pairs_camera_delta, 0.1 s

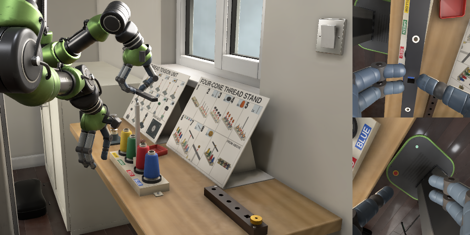R -218 113 1063, -1 96 27, -42 24 -87, 48, tips 0 -33 145, 12 32 146, -12 32 146. L -122 -75 1192, -5 97 25, 88 -8 47, 13, tips 0 15 128, 12 -15 130, -12 -15 130. Base. Camera 513, 1 -96 -27

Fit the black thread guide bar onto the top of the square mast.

R: position x=+0 y=+0 z=+0 grip=-1 thumb thumb_x=+0 thumb_y=+0 thumb_z=+0 index index_x=+0 index_y=+0 index_z=+0 middle middle_x=+0 middle_y=+0 middle_z=+0 | L: position x=+0 y=+12 z=+1 rotation rx=-0.4 ry=+2.2 rz=-0.1 grip=-13 thumb thumb_x=+0 thumb_y=-9 thumb_z=-5 index index_x=+0 index_y=+9 index_z=-5 middle middle_x=+0 middle_y=+8 middle_z=-4 | base forward=+0 left=+0 turn_left=+0.0
